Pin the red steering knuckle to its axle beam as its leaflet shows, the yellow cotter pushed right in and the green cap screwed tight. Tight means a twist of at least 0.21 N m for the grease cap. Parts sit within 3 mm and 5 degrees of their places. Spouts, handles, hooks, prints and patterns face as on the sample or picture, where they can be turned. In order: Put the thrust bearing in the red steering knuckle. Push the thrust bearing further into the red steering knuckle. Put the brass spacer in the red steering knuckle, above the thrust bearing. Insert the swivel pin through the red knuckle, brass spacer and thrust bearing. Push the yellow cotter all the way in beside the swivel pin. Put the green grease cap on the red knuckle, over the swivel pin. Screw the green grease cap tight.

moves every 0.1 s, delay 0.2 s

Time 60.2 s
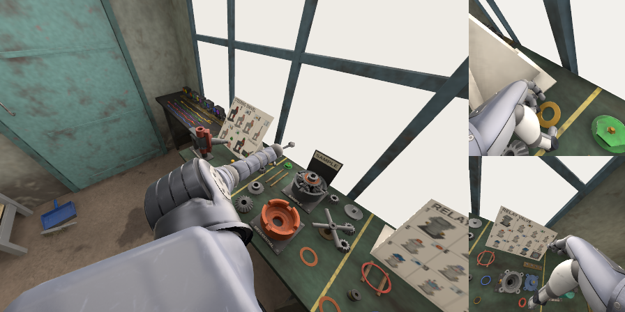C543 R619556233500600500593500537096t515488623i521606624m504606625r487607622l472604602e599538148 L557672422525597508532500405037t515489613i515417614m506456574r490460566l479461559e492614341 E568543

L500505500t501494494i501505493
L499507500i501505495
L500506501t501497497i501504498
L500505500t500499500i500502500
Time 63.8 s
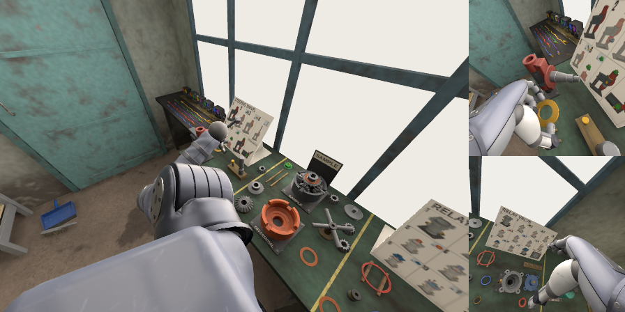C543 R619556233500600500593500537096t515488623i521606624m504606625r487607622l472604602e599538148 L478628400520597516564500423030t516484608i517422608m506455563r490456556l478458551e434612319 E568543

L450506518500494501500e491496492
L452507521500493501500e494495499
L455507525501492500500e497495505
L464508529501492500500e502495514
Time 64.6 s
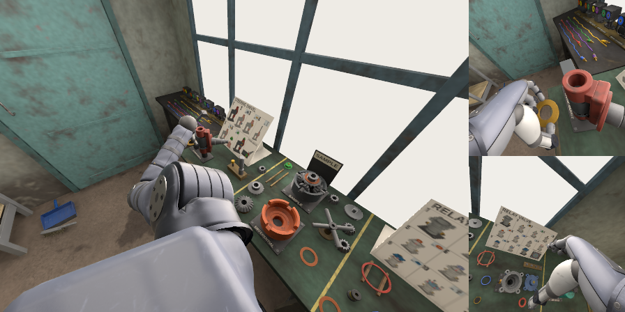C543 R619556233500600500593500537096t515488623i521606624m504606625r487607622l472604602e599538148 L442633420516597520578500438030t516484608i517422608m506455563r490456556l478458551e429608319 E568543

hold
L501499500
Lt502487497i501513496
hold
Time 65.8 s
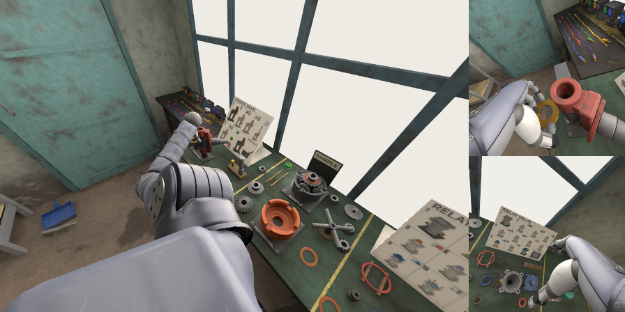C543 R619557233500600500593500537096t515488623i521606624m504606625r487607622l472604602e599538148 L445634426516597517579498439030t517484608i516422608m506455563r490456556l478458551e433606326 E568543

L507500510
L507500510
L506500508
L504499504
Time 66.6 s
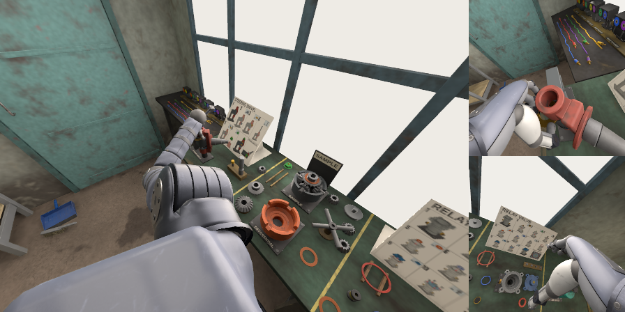C543 R619557233500600500593500537096t515488623i521606624m504606625r487607622l472604602e599538148 L449634431516597517579498439030t517484608i516422608m506455563r490456556l478458551e436604332 E568543

L500496500t501500500i500501500
Lt500502502i500499501
L500497500t500503504i499497503
Lt499503505i499496505
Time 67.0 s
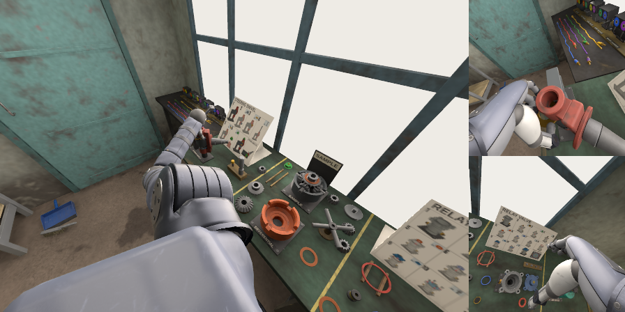C543 R619557233500600500593500537096t515488623i521606624m504606625r487607622l472604602e599538148 L449633431516597517579498439031t517484608i516422608m506455563r490456556l478458551e436604332 E568543

Lt499503504i499496505m500501504r500500503l500501501
Lt499502502m500500506r500502506l501502505
Lm500500506r500502504l500502504
L499501499t500501500m500500505r500501502
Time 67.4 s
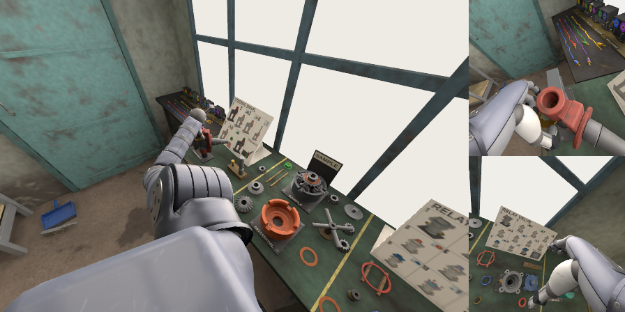C543 R619557233500600500593500537096t515488623i521606624m504606625r487607622l472604602e599538148 L449632431516597517579498439036t516488613i515418613m506456565r490457558l478459551e436604332 E568543

L497501496i501499501r500500502l500500502
L494501492m500501502
L492501490m500501502l500500503
L492501490t500497496i501504494m500500503r500502504l501501504
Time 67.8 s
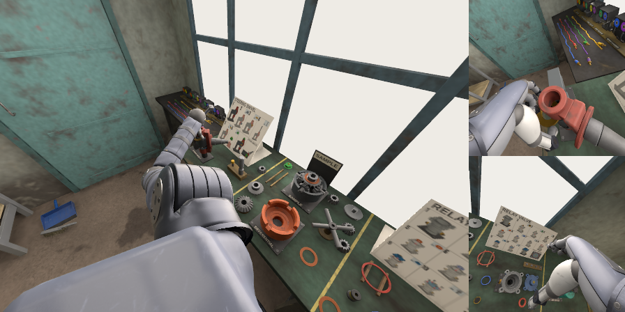C543 R619557233500600500593500537096t515488623i521606624m504606625r487607622l472604602e599538148 L448633430516597517579498439038t516489614i515417615m506456571r490458562l478460555e436604331 E568543

L494502492500500501500t501488493i501512493
L497503495i501512494
L498503496t501491496i501510498
L497503496499500501500t501492498e495499496
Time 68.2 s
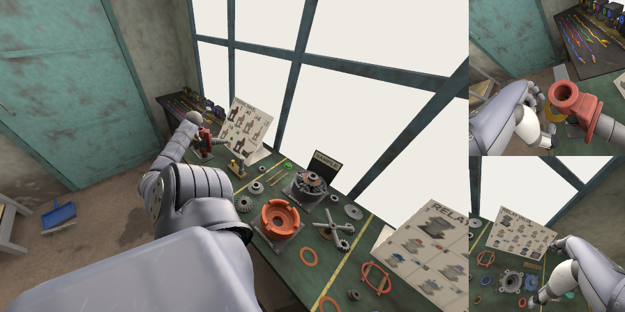C543 R619557233500600500593500537096t515488623i521606624m504606625r487607622l472604602e599538148 L445633426515597517579499439027t516482609i516425609m506456574r490460566l479461560e434606328 E568543

L497503496i501505500
L498503496500500501500t499503500i500502499r500500499l500500499
L498503496500500501500t500502500i500502500r500499500l500499500
L498503497t500499500i500501500
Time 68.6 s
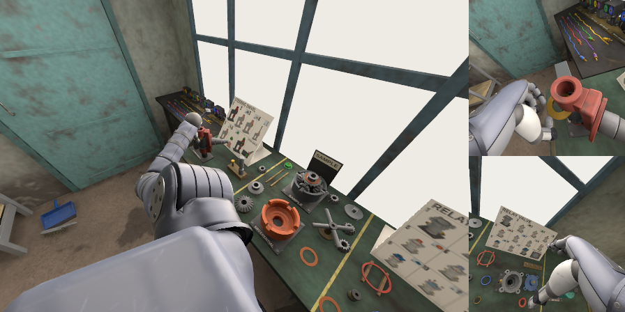C543 R619556233500600500593500537096t515488623i521606624m504606625r487607622l472604602e599537148 L444634425514598517579499439013t517473606i517433608m506456574r490460566l479461560e433605326 E568543

Lt501497500
Lt500499500i500502500
L502500503t501496499i501506498m500500498r500500498l500500498
L504500506t500498500i500501500m500501500r500501500l500501500
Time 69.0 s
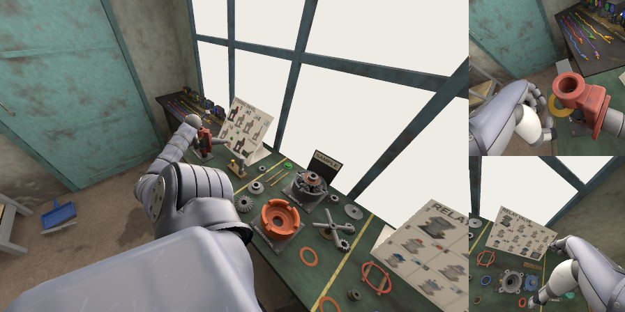C543 R619556233500600500593500537096t515488623i521606624m504606625r487607622l472604602e599537148 L443636424513598517579500439013t517473606i517434608m506456574r490459566l479460560e432606325 E568543

L506500508t500499500i500499500
L506500508m500500501r500500501
L506500507
L506499507
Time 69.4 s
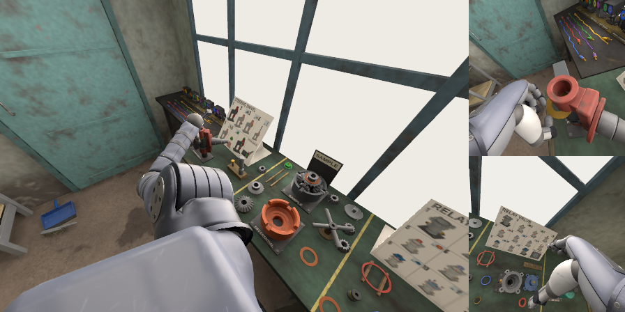C543 R619556233500600500593500537096t515488623i521606624m504606625r487607622l472604602e599537148 L445636426513598516579500439010t517471606i518435607m506457574r490460566l479461560e433606327 E568543

L505499506
L503500505
hold
hold
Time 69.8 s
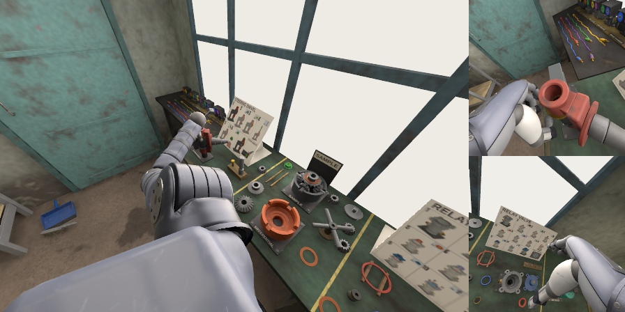C543 R619556233500600500593500537096t515488623i521606624m504606625r487607622l472604602e599537148 L448636429513598516579500439011t517472606i518435607m506456574r490460566l479461560e435605330 E568543

hold
L498500497
L496500494
L493499490
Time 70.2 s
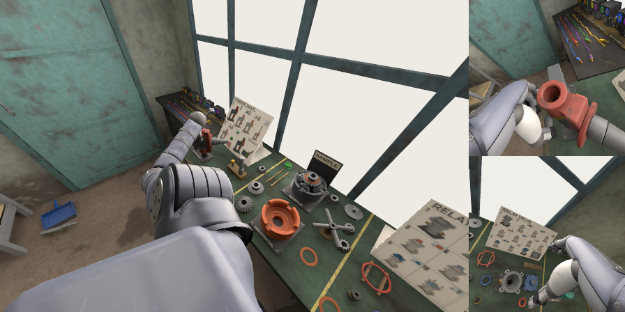C543 R619556233500600500593500537096t515488623i521606624m504606625r487607622l472604602e599537148 L448636429513598517579500439011t517472606i518435607m506456574r490460566l479461560e436605330 E568543

L490499487
L491500488
L494500492
hold
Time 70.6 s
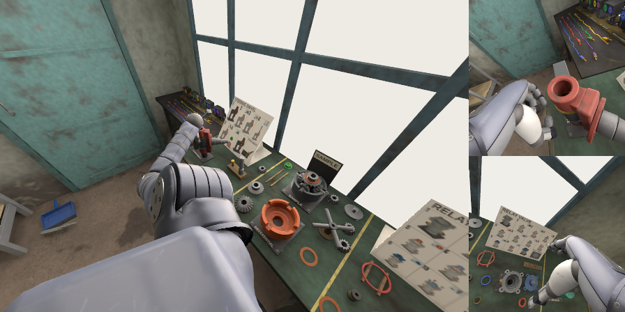C543 R619556233500600500593500537096t515488623i521606624m504606625r487607622l472604602e599537148 L444635425513598517579500439011t517472606i518435607m506456574r490460566l479461560e433606327 E568543

hold
L500500500
hold
hold
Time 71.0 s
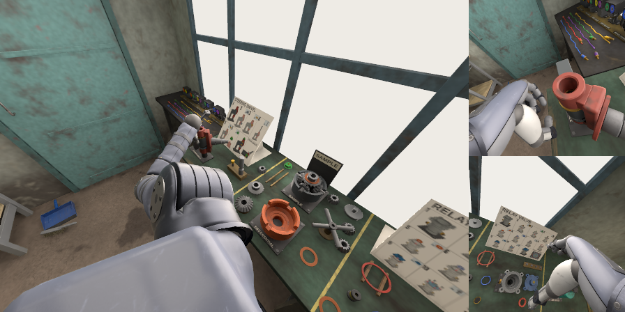C543 R619556233500600500593500537096t515488623i521606624m504606625r487607622l472604602e599537148 L443636423513598517579500439011t517472606i518435607m506456574r490460566l479461560e432607325 E568543

Lt501503505i499496506m500500504
Lt501512513i498484515m499498519
Lt500527518i502470517m498478542
Lt500532513i505469510m499445545
Lt500528504i505479502m501446530
Lt498515498i505492499m502463509
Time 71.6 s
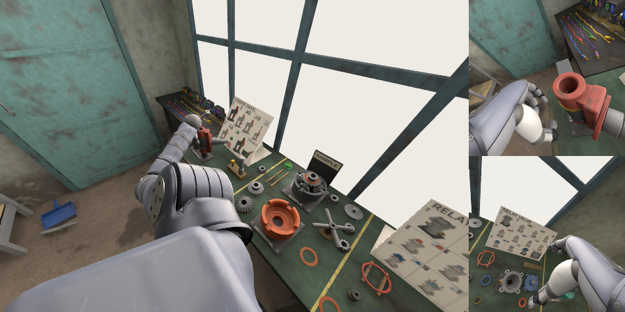C543 R619556233500600500593500537096t515488623i521606624m504606625r487607622l472604602e599537148 L443636423513598517579500439033t518484619i516418623m505454596r490460566l479461560e432607325 E568543

Lt497507498i503495499m501482500
hold
L500500499500501501500t499493501i501504501m500504500
L502497494500503501500t500484501i500514501m500512500e495497496
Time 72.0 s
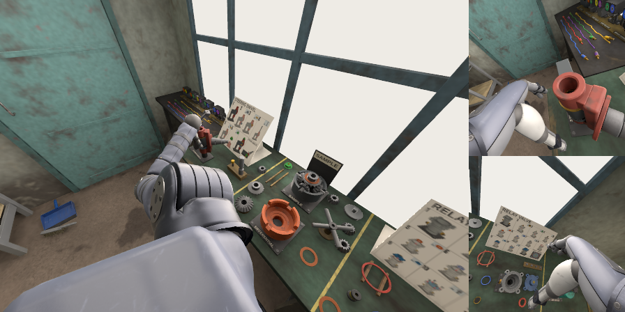C543 R619556233500600500593500537096t515488623i521606624m504606625r487607622l472604602e599537148 L443636423513598517579500439096t516511623i523396625m506399625r490460566l479461560e432607325 E568543

L505494488500505501500i500514501m500512500e492498491
L511488478499509501500t500488500i500510500m500512500e489500484
L516483469499513502500t500487500i500510500m500512500e486501479
L522481466499517503500t500486500i500511500m500512500e486499479
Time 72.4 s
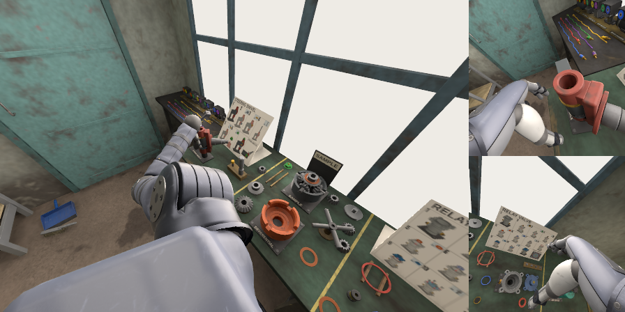C543 R619557233500600500593500537096t515488623i521606624m504606625r487607622l472604602e599538148 L444635421513598516577501436077t515499624i523407626m506406625r490460566l479461560e431606322 E568543

L526481468499519503500t500489500i500510500m500512500e488497482
L529482473499519503500t500497500i500505500m500505500e490495488
L531485477499519503500t500498500i500505500m500504500e493495495
L534487481498519503500i500502500e495494501
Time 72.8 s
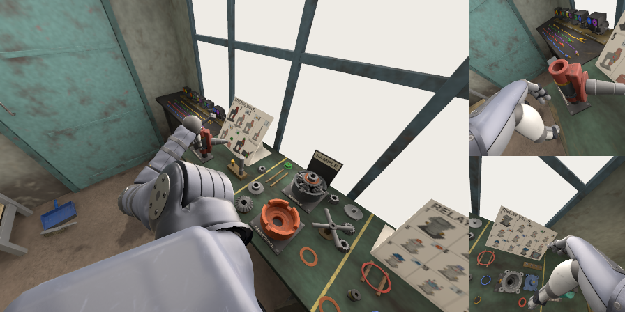C543 R619557233500600500593500537096t515488623i521606624m504606625r487607622l472604602e599538148 L453627407512599512560503420049t515484624i523419626m506420625r490460566l479461560e425606314 E568543

L535488484498519503500t500492499i500505499m500505499r500500498l500499498e497493505
L536490487499519502500t500499500i500502500m500502500r499500500l500499500e499493509
L537492490499519502500m501500500e500493512
L538494492499519503500m500498500r500500501e502492516
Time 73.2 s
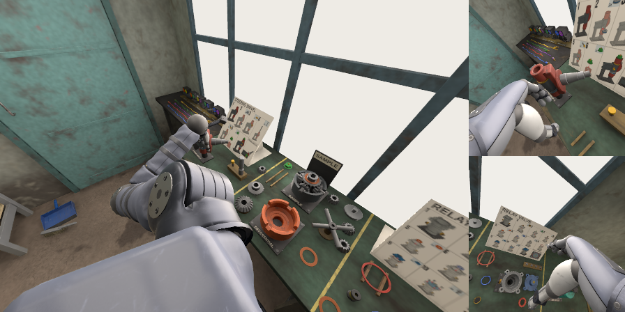C543 R619557233500600500593500537096t515488623i521606624m504606625r487607622l472604602e599538148 L467621398509599507535504406042t515481624i523424626m506425625r490460566l479461559e422603314 E568543

L539496494499519503500m500499500e504491518
L539499496499518503500
L539501498499518503500
L538506499499519503500
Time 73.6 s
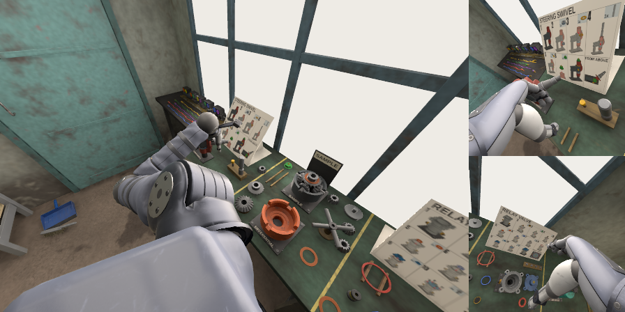C543 R619556233500600500593500537096t515488623i521606624m504606625r487607622l472604602e599537148 L484618394506600504507503400042t515482624i523425626m506425625r490460566l478460560e423600320 E568543

L538511500499519502500
L535518500499518502500
L530523500499516502500e507492515
L519522500500510501500
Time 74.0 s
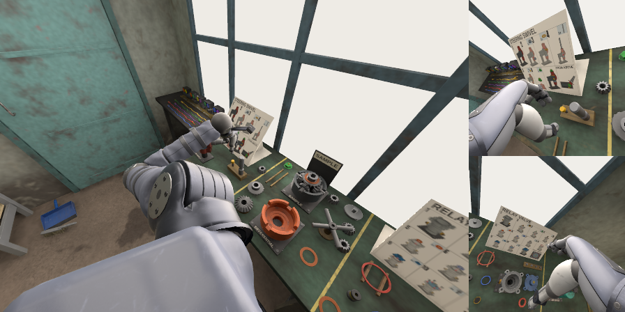C543 R619557233500600500593500537096t515488623i521606624m504606625r487607622l472604602e599538148 L500621393502600501479501402042t515482624i523425626m506425625r490460566l478460560e427596329 E568543

L507518500500504500500
L501510500
hold
L500500500
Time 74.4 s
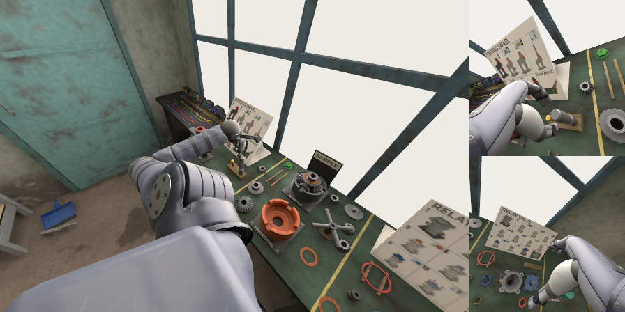C543 R619556233500600500593500537096t515488623i521606624m504606625r487607622l472604602e599537148 L509630393500600500463500407042t515482624i523425626m506425625r490460566l478460560e429595333 E568543

hold
hold
L500503501
L499508501
L499511501
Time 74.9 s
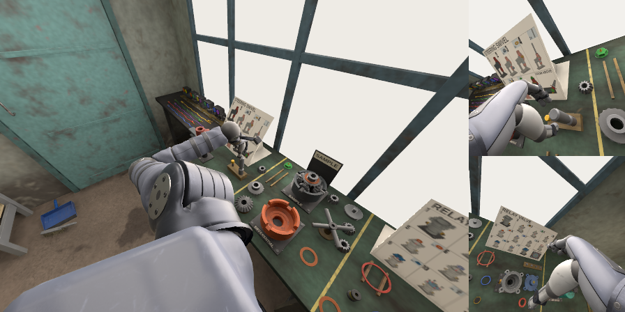C543 R619556233500600500593500537096t515488623i521606624m504606625r487607622l472604602e599537148 L509631393500600500463500407042t515482624i523425626m506425625r490460566l478460560e429595333 E568543

L500512501
L500511500
L500509500t500497500i500505500m500503500
L500506500t500495500i500506500m500505500
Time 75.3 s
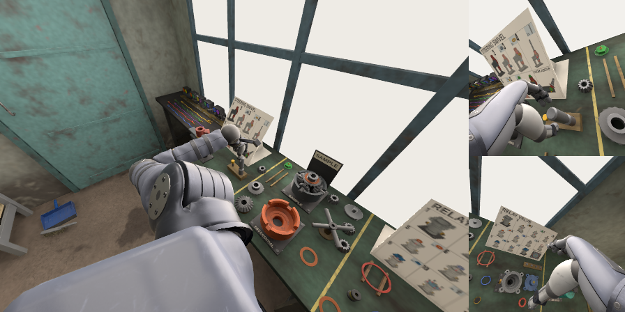C543 R619556233500600500593500537096t515488623i521606624m504606625r487607622l472604602e599537148 L509635394500600500463500407042t515482624i523425626m506425625r490460566l478460560e430596332 E568543

L500503500i500506500m500505500
Lt500496500i500506500m500505500
Lt500496500i500506500m500505500
Lt500496500i500506500m500505500
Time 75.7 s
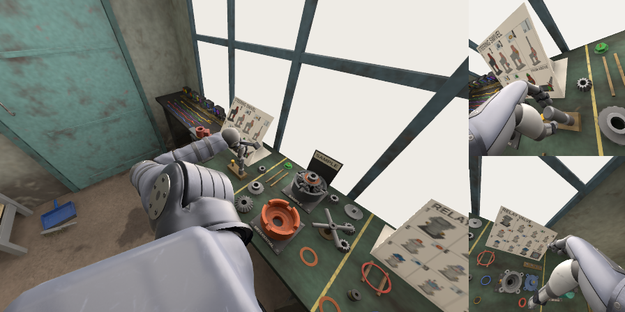C543 R619556233500600500593500537096t515488623i521606624m504606625r487607622l472604602e599537148 L509638394500600500463500407033t515478624i523430626m506429625r490460566l478460560e430597331 E568543

Lt500496500i500507500m500505500
Lt500496500i500501499m500505500
Lt499500500m500505500
Lt500493498i499507498m500503499
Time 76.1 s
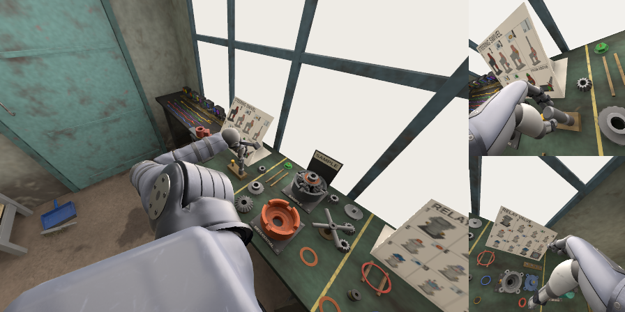C543 R619556233500600500593500537096t515488623i521606624m504606625r487607622l472604602e599537148 L509638394500600500463500407024t515474625i524436626m506435625r490460566l478460560e430597331 E568543

Lt502476492i498516496m500510495r500500498l501500498
Lt504465487i497520494m499514493r500500497
Lt504467487m499514493l501500497
Lt504467487m499514493r500500497
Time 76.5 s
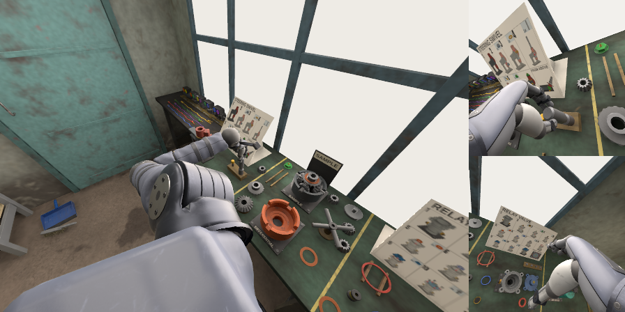C543 R619556233500600500593500537096t515488623i521606624m504606625r487607622l472604602e599537148 L509638394500600500463500407021t515474624i524438626m506437625r490460566l479460559e430597331 E568543

Lt504467486i497519492m500515493r500500497l500500498
Lt504466486i497520492r500500497l500500498
Lt504465485m500516492r500500497l500500498
Li497521492r500500497l500499498
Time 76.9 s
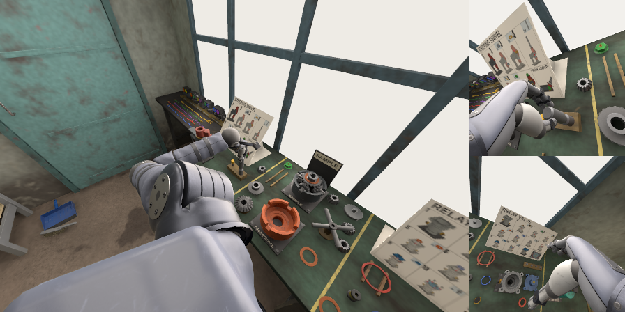C543 R619556233500600500593500537096t515488623i521606624m504606625r487607622l472604602e599537148 L509638394500600500463500407019t515472624i523438626m505437625r490460562l479460556e430597331 E568543

Lt505464484m499517492l500499498
L500499500t505463483i496521491m499518491r500499498l500499498
L500493500t505462483r500499498l500499498
L500485500t505462482i494520491m500519490l500499498
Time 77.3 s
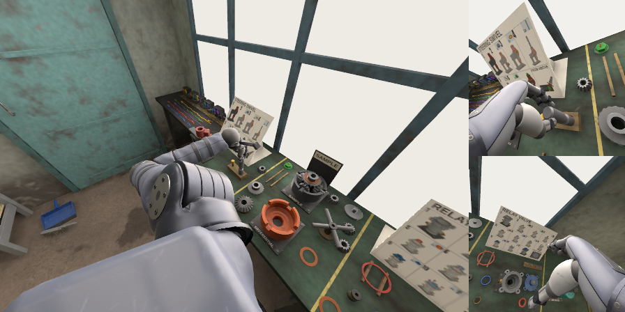C543 R619556233500600500593500537096t515488623i521606624m504606625r487607622l472604602e599537148 L509638394500600500463500407018t515472624i526440626m506437625r490460559l479460553e430597331 E568543

L500474500t506458479i494522490m500521489r499499499
L499464500t507457478i494523490
L492458505r499498499e498488507
L484456511i491521490m496522488e497487506
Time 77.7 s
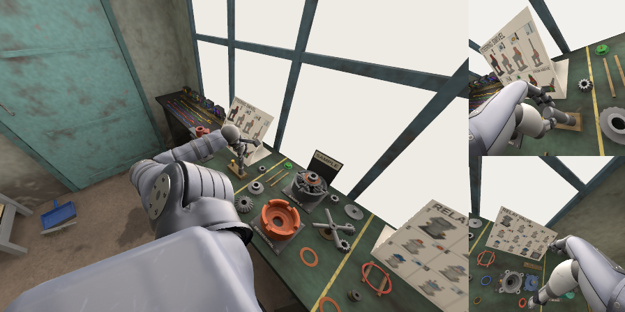C543 R619556233500600500593500537096t515488623i521606624m504606625r487607622l472604602e599537147 L509633394500600500463500407018t515471624i527441625m506437625r490459557l478458551e429596331 E568543

L478455516e497489505
L474454519
L472454521t508456477i492516492m494523487
L472454521i492513494m494524487
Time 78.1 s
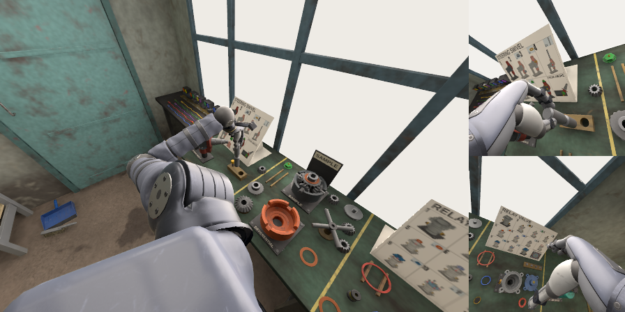C543 R619557233500600500593500537096t515488623i521606624m504606625r487607622l472604602e599538148 L503616398500600500463500407016t515472624i528445624m511436625r490457556l478458551e428592334 E568543

L470455521
L468457522
L466460523t508459478i494516492m499525486e502484511
L465463525
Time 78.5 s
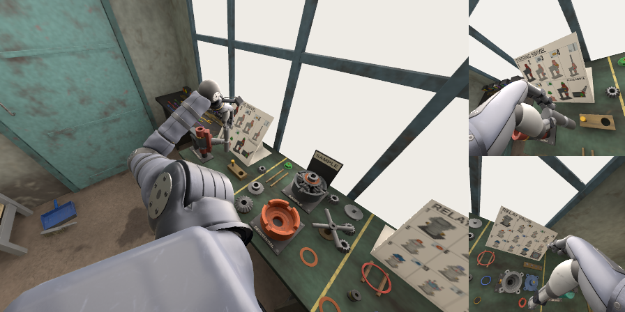C543 R619557233500600500593500537096t515488623i521606624m504606625r487607622l472604602e599538147 L490598408500600500463500407015t516470624i526445625m505435626r490457556l478458551e429588338 E568543

L463467526t504461479m500526485
L460475527t501473484i496519491m499510496
L458483529t501478487i496522490m500500504
L457489531t496511508i501502501m501486513r501503510l501503509
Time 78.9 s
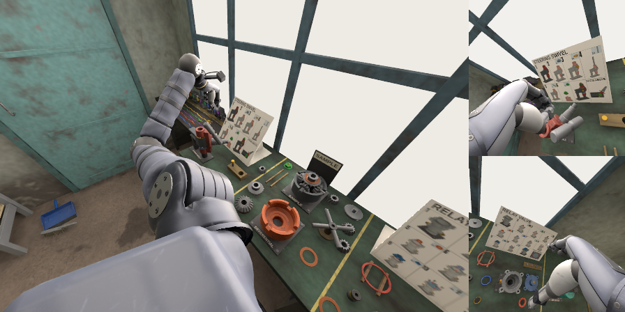C543 R619557233500600500593500537096t515488623i521606624m504606625r487607622l472604602e599538148 L475582419501600500463500407000t520451617i522445624m505458613r490457556l478458551e432581343 E568543

L461498528t497511508i500503501m501488511
L469506522t498508506i499504500m501493507
L483507512t499499500i498506498m501499501l500500502
Lt500488495i498508497m500505497r500500497l501500497
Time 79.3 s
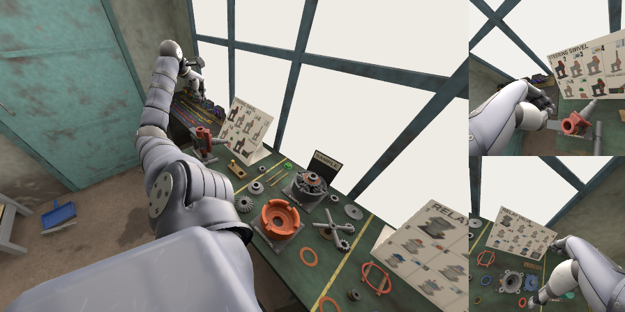C543 R619557233500600500593500537096t515488623i521606624m504606625r487607622l472604602e599538148 L458576432501600499463500407000t517453622i524444626m505452623r490460563l479461558e435575348 E568543

Lt499497499i499503499m500501499l501500497
L500500500500500500500m500501500r500500498
L500500500t499501500i500499500m500501499r500500499
Lt499513503i501485503m499508491
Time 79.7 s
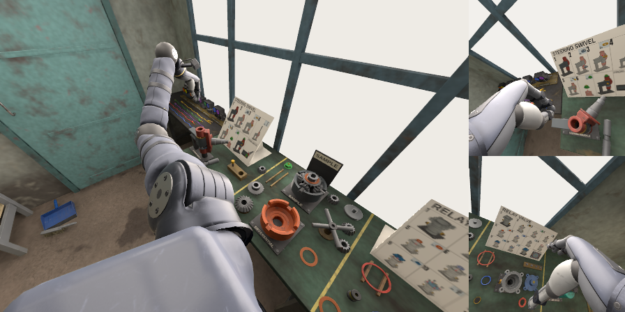C543 R619557233500600500593500537096t515488623i521606624m504606625r487607622l472604602e599538148 L453578435500600500463500407000t516456623i524448625m506450624r491460563l479461557e436574349 E568543

Lt499530504i499468504m498513473r499500501
Lt498539502i496457500m499509460r499500502l500500501
Lt500540497i493465496m501499461r500500502l500500502
Lt501528495i495479495r500500502
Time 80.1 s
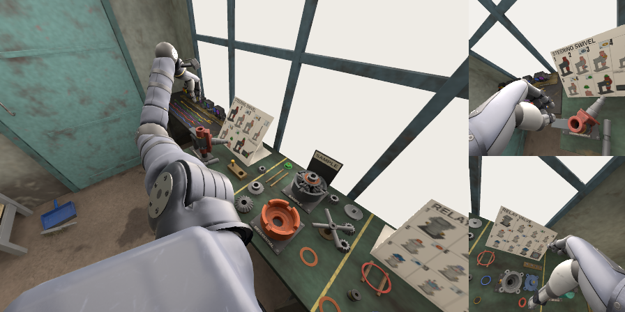C543 R619557233500600500593500537096t515488623i521606624m504606625r487607622l472604602e599538148 L453578435501600500463500407009t515469627i524433629m505458613r490460563l479461557e436574349 E568543

Lt501518496i495487496
Lt500508498r500499501l500500501
hold
L499502499500499500500t500487501i499509501
